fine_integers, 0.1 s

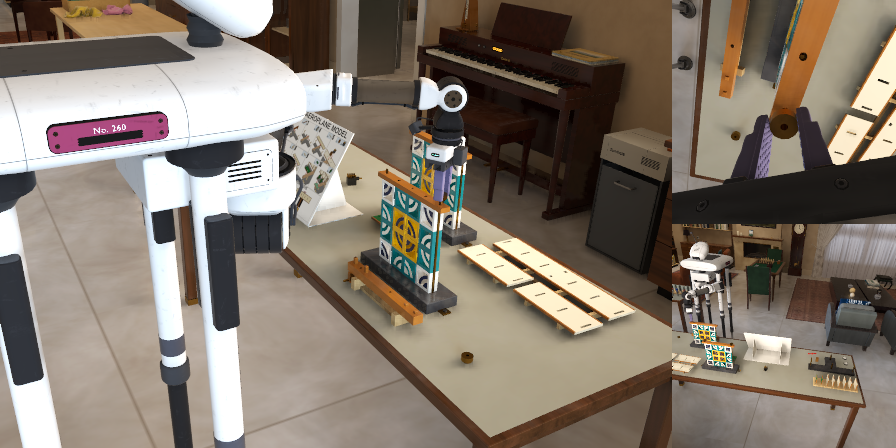R 744 150 286, 0 1 -100, 86 51 1, 25. Base. Camera -163 -996 883, 44 79 -43, 88 -48 2
74350,14980,28556,-15576,-27233,-130,2481,0,0,0

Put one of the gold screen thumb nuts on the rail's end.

74355,14986,27758,-15558,-27208,-79,28,-1,-10,0
